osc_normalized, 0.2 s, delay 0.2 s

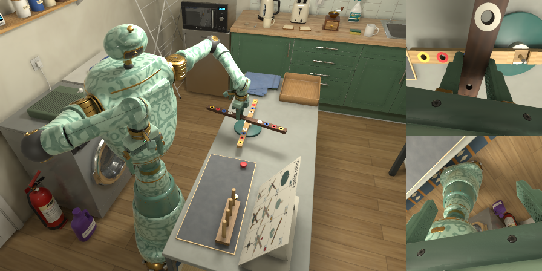R 370 -225 442, 0 0 -100, 0 -100 0, 110. L 231 483 163, -1 0 -100, -21 98 0, 30. Base. Camera 994 -567 1127, -54 54 -65, 72 69 -3

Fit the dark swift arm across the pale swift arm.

[0.000, 0.000, 0.000, 0.000, 0.000, 0.000, -1.00, -0.049, 0.134, -0.102, 0.012, -0.010, 0.091, 1.00, 0.000, 0.000, 0.000]
